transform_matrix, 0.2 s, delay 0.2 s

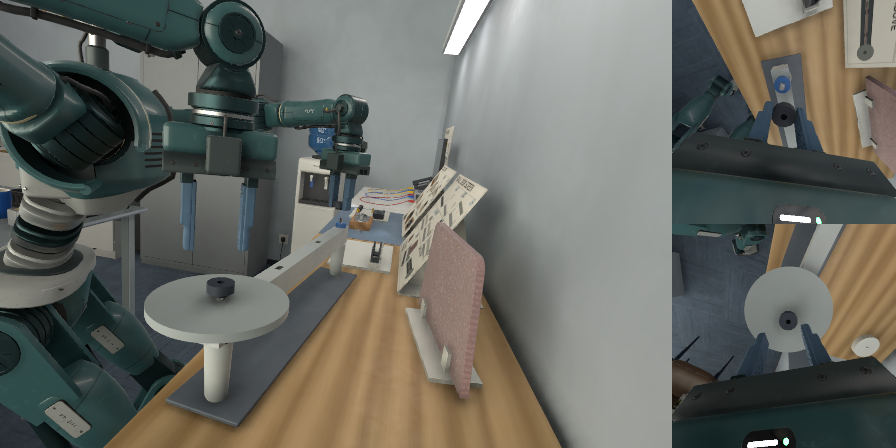R 232 -437 212, -1 1 -100, 100 1 -1, 47. L 520 -51 188, -1 -1 -100, 50 -86 1, 30. Base. Camera 210 -868 337, 34 91 -22, 94 -33 11
right matrix: -0.007 1.000 -0.010 0.232 1.000 0.007 0.006 -0.437 0.006 -0.010 -1.000 0.212; gripper: 0.047
left matrix: 0.864 0.503 -0.006 0.520 0.503 -0.864 -0.010 -0.051 -0.010 0.006 -1.000 0.188; gripper: 0.030
base: 0.000 0.000 0.000

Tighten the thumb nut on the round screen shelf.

right matrix: -0.005 1.000 -0.008 0.232 1.000 0.005 0.004 -0.437 0.004 -0.008 -1.000 0.212
left matrix: 0.865 0.502 -0.005 0.520 0.502 -0.865 -0.010 -0.050 -0.009 0.006 -1.000 0.184; gripper: 0.025
base: 0.000 0.000 -0.001
